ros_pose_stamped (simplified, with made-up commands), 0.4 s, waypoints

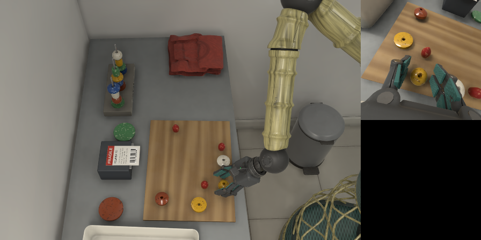R 647 65 42, 60 11 -79, 18 -98 1, 58. Base. Camera 688 596 1234, 10 -54 -84, -98 -18 -1
pose: {position: {x: 0.6466, y: 0.0654, z: 0.0417}, orientation: {x: -0.943, y: -0.086, z: -0.320, w: 0.026}}
gripper: {position: 0.0575}
base: {forward: 0.0000, left: 0.0000, turn_left: 0.000}

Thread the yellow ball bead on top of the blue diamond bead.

pose: {position: {x: 0.6469, y: 0.0651, z: 0.0418}, orientation: {x: -0.943, y: -0.090, z: -0.320, w: 0.028}}
gripper: {position: 0.0309}
base: {forward: 0.0003, left: 0.0000, turn_left: 0.000}
